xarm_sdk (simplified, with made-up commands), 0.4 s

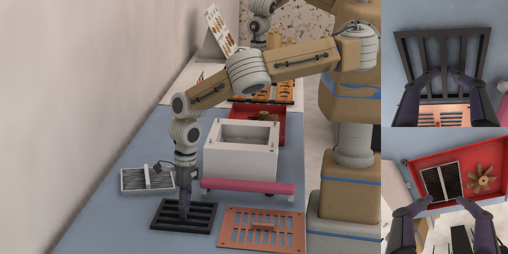R 359 -288 955, 0 0 -100, -17 -99 0, 48, tips 0 -33 146, 0 32 146. L 438 397 797, 0 0 -100, 9 -100 0, 14, tips 0 15 146, 0 -15 146. Base. Camera 47 1787 1576, 25 -91 -35, -97 -26 0
right.set_servo_cartesian([359.3, -288.4, 955.0, -179.9, 0.1, -9.7])
right.set_gripper_position(325)
right.move_thumb(0.0, -32.9, 145.9)
right.move_index(0.0, 32.0, 146.3)
left.set_servo_cartesian([437.9, 396.6, 796.6, 179.8, -0.2, 5.3])
left.set_gripper_position(91)
left.move_thumb(0.0, 14.8, 145.8)
left.move_index(0.0, -15.4, 146.2)
base.move(0.0, 0.0, 0.0)

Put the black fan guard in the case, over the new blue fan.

right.set_servo_cartesian([359.2, -288.2, 955.0, -179.8, 0.1, -9.7])
right.set_gripper_position(328)
right.move_thumb(0.0, -33.8, 146.0)
right.move_index(0.0, 32.8, 146.3)
left.set_servo_cartesian([438.0, 397.3, 796.2, 179.8, -0.2, 5.3])
left.set_gripper_position(0)
left.move_thumb(0.0, 6.0, 143.3)
left.move_index(0.0, -4.9, 142.7)
base.move(0.0, -0.1, 0.0)
